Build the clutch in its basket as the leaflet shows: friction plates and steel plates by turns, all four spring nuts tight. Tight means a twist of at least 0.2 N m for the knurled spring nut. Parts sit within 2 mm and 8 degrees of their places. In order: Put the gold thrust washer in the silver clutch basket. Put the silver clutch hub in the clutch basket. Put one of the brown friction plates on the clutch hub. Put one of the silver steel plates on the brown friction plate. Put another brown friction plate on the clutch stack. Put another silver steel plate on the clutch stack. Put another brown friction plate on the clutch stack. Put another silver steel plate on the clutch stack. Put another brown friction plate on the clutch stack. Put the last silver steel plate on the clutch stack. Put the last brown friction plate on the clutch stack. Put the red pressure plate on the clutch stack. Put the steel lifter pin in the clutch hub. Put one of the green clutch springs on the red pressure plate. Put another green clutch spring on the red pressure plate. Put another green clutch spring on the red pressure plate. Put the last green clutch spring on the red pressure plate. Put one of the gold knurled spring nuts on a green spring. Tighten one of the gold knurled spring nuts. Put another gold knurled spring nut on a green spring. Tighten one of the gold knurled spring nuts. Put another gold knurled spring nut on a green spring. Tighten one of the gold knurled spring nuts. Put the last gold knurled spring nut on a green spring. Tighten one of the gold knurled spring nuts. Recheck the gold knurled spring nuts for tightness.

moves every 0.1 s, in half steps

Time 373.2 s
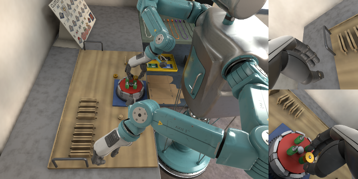C546 R514648413502600503400501503024t514526624i524566625m506563625e524586481 L491646312500600500589500546021t515471625i523436626m507435626e579587291

R500500497497420497500t501501501i500501500m500504501
R500502497497410497500m500505501e508504581
R500502497497408497500i500502500m501507502
R499504498499408496500m501507502
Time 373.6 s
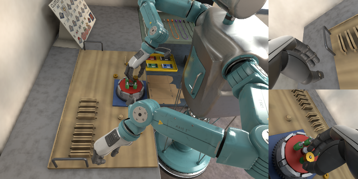C546 R515648412502600503417503444025t515527625i524566625m506567625e526586497 L491645312500600500589500546021t515471625i523436626m507435626e579587291

R498500501497426497500m500501500
R497498500497462500500
hold
Rm500499500
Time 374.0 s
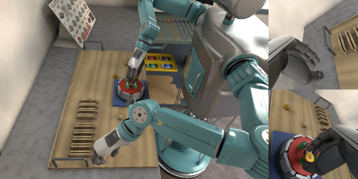C546 R514648412502600503441503420026t515526625i524567625m506568625e527588503 L491645312500600500589500546021t515471625i523436626m507435626e579587291

R500500500t500502500i500495500m500495500
hold
Ri500495500m500495500
Ri500495500m500495500
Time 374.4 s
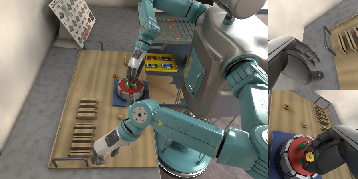C546 R514648412502600502440503420021t515527625i524562626m506563625e527588503 L491645312500600500589500546021t515471625i523436626m507435626e579587291

Ri500495500m500495500
Rt501503500i500499500m500499500
Rt502514496i499495498m500496497
Rt503526491i498489496m499490495
Rt504534486i497484494m499486493
Rt503532487i497484493m499486493
R500500500500516500500t503532487i496483493m500485493
